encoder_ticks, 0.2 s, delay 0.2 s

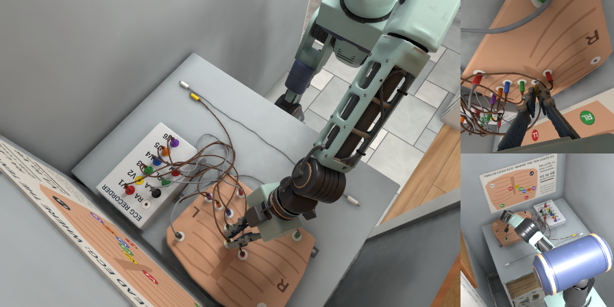R joints -30 53 -22 79 -18 27 66, 737 84 88, 49 -28 -82, 52 86 1, 10. Torso joints 394. Base. Camera 800 171 828, -28 -28 -92, -61 79 -5
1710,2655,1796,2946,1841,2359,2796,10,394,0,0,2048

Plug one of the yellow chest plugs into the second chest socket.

1710,2668,1794,2946,1842,2348,2801,0,394,0,0,2048
